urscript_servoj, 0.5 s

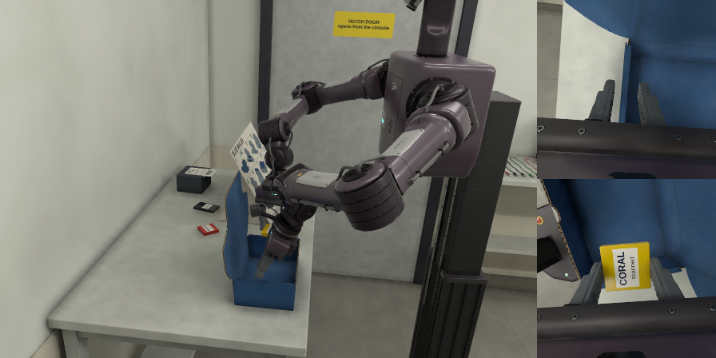R joints 69 31 -91 102 -71 -18 79, 417 -45 128, 4 17 -98, 97 -23 0, 55. L joints 65 51 -96 116 -54 -46 137, 442 157 115, 42 -3 -91, -7 -100 0, 28. Torso joints 894. Base. Camera 407 1116 742, 2 -93 -37, -100 -4 3
servoj([1.2101, 0.5486, -1.5920, 1.7836, -1.2425, -0.3208, 1.3820]) # right
rq_move(128) # right
servoj([1.1264, 0.8893, -1.6756, 2.0238, -0.9495, -0.7997, 2.3927]) # left
rq_move(191) # left
set_torso([0.894])
set_base([0.000, 0.000, 0.0000])

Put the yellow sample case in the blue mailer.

servoj([1.2057, 0.4715, -1.6145, 1.6980, -1.1853, -0.2820, 1.2116]) # right
rq_move(151) # right
servoj([1.1450, 0.8893, -1.6968, 2.0260, -0.9424, -0.7931, 2.3995]) # left
set_base([0.000, 0.000, 0.0002])
